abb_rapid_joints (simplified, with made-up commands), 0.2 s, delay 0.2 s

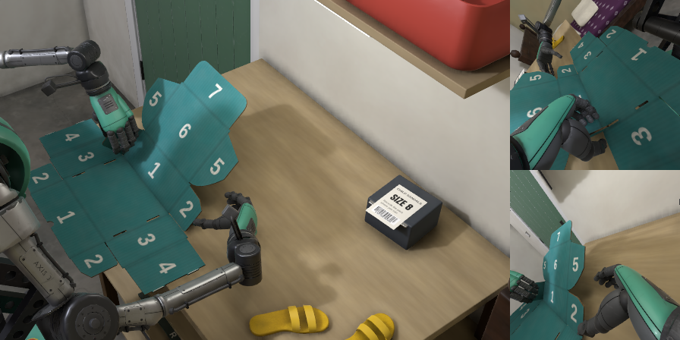R joints 14 41 -13 77 116 -62 -13, 480 -215 857, -22 90 -38, 97 23 -1, 84, tips 15 -3 125, 21 96 126, 4 96 125, -12 97 121, -28 97 106. L joints 36 42 -45 114 63 -81 -41, 404 113 862, 11 24 -97, -2 97 24, 39, tips 15 -20 124, 21 -73 125, 4 -74 125, -12 -74 122, -27 -76 109. Torso joints 284. Base. Camera -81 -1133 1978, 43 59 -68, 81 -58 0
T_ROB_R: MoveAbsJ [14.4,40.8,-12.8,77.5,116.4,-62.0,-13.5], v10, fine, tool0;
T_ROB_R: g_MoveTo 83.6;
T_ROB_R: Set_thumb [15.2,-2.6,124.8];
T_ROB_R: Set_index [20.9,96.3,125.6];
T_ROB_R: Set_middle [4.3,95.6,125.3];
T_ROB_R: Set_ring [-12.4,96.8,121.4];
T_ROB_R: Set_little [-28.1,97.0,106.2];
T_ROB_L: MoveAbsJ [36.2,42.5,-44.8,114.4,62.9,-81.2,-40.7], v10, fine, tool0;
T_ROB_L: g_MoveTo 39.0;
T_ROB_L: Set_thumb [15.1,-19.8,124.1];
T_ROB_L: Set_index [21.0,-73.5,125.2];
T_ROB_L: Set_middle [4.3,-73.9,125.3];
T_ROB_L: Set_ring [-12.2,-74.2,121.7];
T_ROB_L: Set_little [-27.4,-76.1,109.2];
Set_torso [284.0];
Set_base [0.0,0.0,0.0];

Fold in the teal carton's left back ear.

T_ROB_R: g_MoveTo 83.5;
T_ROB_R: Set_thumb [15.4,-2.5,125.0];
T_ROB_R: Set_index [20.9,95.5,125.0];
T_ROB_R: Set_middle [4.4,95.8,125.3];
T_ROB_R: Set_ring [-12.5,96.7,121.4];
T_ROB_L: g_MoveTo 20.5;
T_ROB_L: Set_thumb [17.1,-42.3,123.1];
T_ROB_L: Set_index [22.0,-58.6,123.2];
T_ROB_L: Set_middle [4.3,-93.2,127.3];
T_ROB_L: Set_ring [-12.3,-93.3,121.7];
T_ROB_L: Set_little [-25.5,-91.3,106.2];
Set_base [-0.1,0.0,0.0];
